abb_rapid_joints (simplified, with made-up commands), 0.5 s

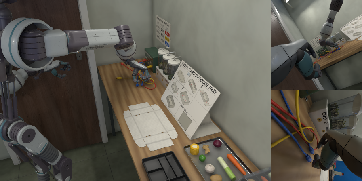R joints 95 27 -122 66 67 -100 93, 704 -381 835, -59 -34 -73, 48 -88 2, 16, tips 24 33 133, 26 84 135, 9 54 93. L joints -10 24 -3 130 70 -31 -47, 476 109 928, 54 -46 -71, -54 46 -71, 16, tips 24 -32 133, 26 -84 135, 8 -54 93. Torso joints 539. Base. Camera -654 -1138 1730, 73 44 -53, 48 -87 -6
T_ROB_R: MoveAbsJ [94.8,27.2,-122.3,65.5,66.6,-100.3,92.7], v10, fine, tool0;
T_ROB_R: g_MoveTo 15.8;
T_ROB_R: Set_thumb [24.1,32.8,133.1];
T_ROB_R: Set_index [25.8,83.6,134.9];
T_ROB_R: Set_middle [8.8,54.4,92.5];
T_ROB_L: MoveAbsJ [-9.6,23.8,-3.0,130.3,69.5,-31.0,-47.1], v10, fine, tool0;
T_ROB_L: g_MoveTo 16.1;
T_ROB_L: Set_thumb [24.3,-32.5,133.4];
T_ROB_L: Set_index [25.9,-83.6,135.3];
T_ROB_L: Set_middle [8.5,-54.4,92.5];
Set_torso [538.6];
Set_base [0.0,0.0,0.0];

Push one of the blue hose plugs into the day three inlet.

T_ROB_R: MoveAbsJ [94.3,29.5,-121.8,68.2,66.9,-101.3,95.3], v50, fine, tool0;
T_ROB_R: g_MoveTo 15.7;
T_ROB_R: Set_thumb [24.1,32.0,133.2];
T_ROB_R: Set_index [25.8,83.7,134.8];
T_ROB_R: Set_middle [9.0,54.4,92.7];
T_ROB_L: Set_thumb [24.4,-32.4,133.4];
T_ROB_L: Set_index [26.4,-83.2,134.5];
T_ROB_L: Set_middle [8.5,-54.2,92.6];
Set_base [0.1,-0.2,0.0];
